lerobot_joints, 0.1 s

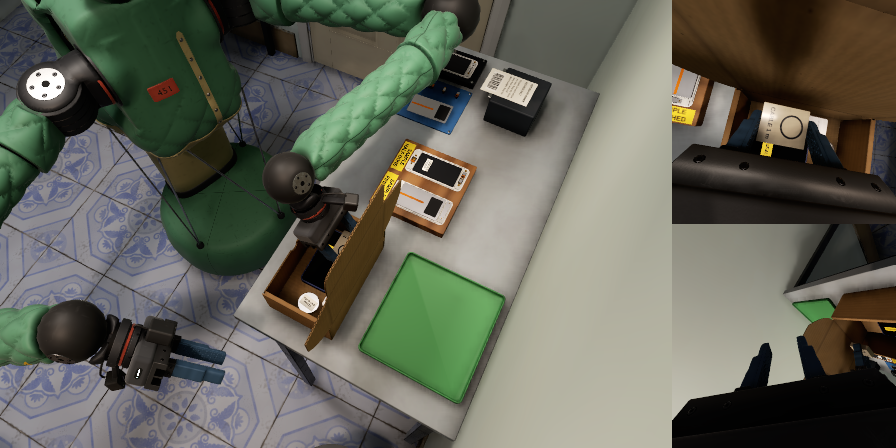R joints 76 68 -56 115 85 -49 -38, 805 -309 234, 69 56 -46, -69 33 -65, 36. L joints 101 28 -90 112 -109 98 101, 751 5 115, 47 17 -86, 34 -94 -1, 61. Torso joints 458. Base. Camera 1064 -232 996, -37 26 -89, 66 75 -6
{"right_j1.pos": 76.3, "right_j2.pos": 67.6, "right_j3.pos": -56.1, "right_j4.pos": 114.6, "right_j5.pos": 85.1, "right_j6.pos": -48.8, "right_j7.pos": -37.5, "right_grip.pos": 33, "left_j1.pos": 101.0, "left_j2.pos": 28.1, "left_j3.pos": -89.7, "left_j4.pos": 112.1, "left_j5.pos": -109.0, "left_j6.pos": 98.2, "left_j7.pos": 101.3, "left_grip.pos": 55, "t1.pos": 457.6, "forward.pos": 0.0, "left.pos": 0.0, "turn_left.pos": 0.0}

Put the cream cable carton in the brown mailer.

{"right_j1.pos": 76.3, "right_j2.pos": 67.6, "right_j3.pos": -56.1, "right_j4.pos": 114.6, "right_j5.pos": 85.1, "right_j6.pos": -48.8, "right_j7.pos": -37.5, "right_grip.pos": 33, "left_j1.pos": 100.8, "left_j2.pos": 28.2, "left_j3.pos": -89.9, "left_j4.pos": 112.2, "left_j5.pos": -109.4, "left_j6.pos": 98.0, "left_j7.pos": 101.4, "left_grip.pos": 53, "t1.pos": 457.4, "forward.pos": -0.1, "left.pos": 0.0, "turn_left.pos": 0.0}
